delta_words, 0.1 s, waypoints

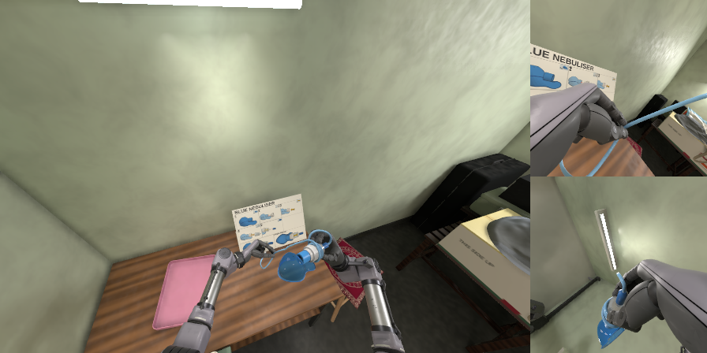R 159 481 258, -58 -62 -52, -33 -40 85, 26, tips 15 25 125, 22 65 125, 5 68 126, -12 43 56, -28 40 51. L 30 769 390, 93 36 -10, -13 6 -99, 0, tips 15 -37 126, 21 -54 126, 5 -50 127, -12 -43 56, -28 -40 51. Base. Head 6 40. Camera 1028, 0 64 77, 100 0 0

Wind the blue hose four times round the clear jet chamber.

R left 24 up 17 away 11 tipaway 5 cw 3 tipleft 5 close 15t505536486i499483494m500481492r500500500l501499502 L right 1 up 10 away 5 tipnear 3 ccw 2 tipright 3 close 1t502482494i499509497m500508496r500501500l500501501 B500500500 E499500
